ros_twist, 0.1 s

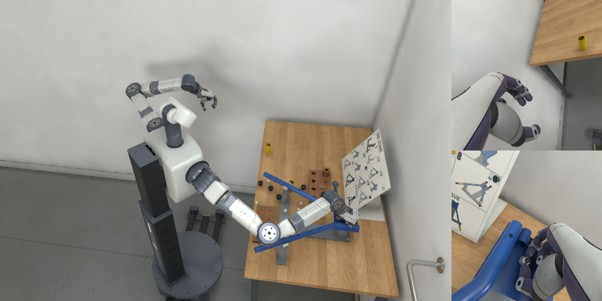R 576 -626 928, 8 16 -98, 72 -70 -5, 7, tips 17 31 106, 18 62 108, 6 45 64, -10 42 57, -22 41 52. L 438 321 1085, 0 -1 -100, -99 15 0, 41, tips 15 -19 125, 23 -75 125, 7 -74 125, -10 -40 66, -21 -39 59. Base. Camera -468 -1176 2425, 40 59 -70, 81 -58 -3

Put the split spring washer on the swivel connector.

right_twist: {linear: {x: 0.000, y: 0.000, z: 0.000}, angular: {x: 0.00, y: 0.00, z: 0.00}}
right_gripper: {position: 0.004}
right_thumb: {thumb_x: -0.015, thumb_y: -0.015, thumb_z: 0.020}
right_index: {index_x: -0.010, index_y: 0.031, index_z: 0.019}
right_middle: {middle_x: 0.000, middle_y: 0.000, middle_z: 0.000}
right_ring: {ring_x: 0.000, ring_y: 0.000, ring_z: 0.000}
right_little: {little_x: 0.000, little_y: 0.000, little_z: 0.000}
left_twist: {linear: {x: 0.000, y: 0.000, z: 0.000}, angular: {x: 0.00, y: 0.00, z: 0.00}}
left_gripper: {position: 0.040}
left_thumb: {thumb_x: 0.000, thumb_y: 0.000, thumb_z: 0.000}
left_index: {index_x: 0.000, index_y: 0.000, index_z: 0.000}
left_middle: {middle_x: 0.000, middle_y: 0.000, middle_z: 0.000}
left_ring: {ring_x: 0.000, ring_y: 0.000, ring_z: 0.000}
left_little: {little_x: 0.000, little_y: 0.000, little_z: 0.000}
cmd_vel: {linear: {x: 0.000, y: 0.000}, angular: {z: 0.00}}
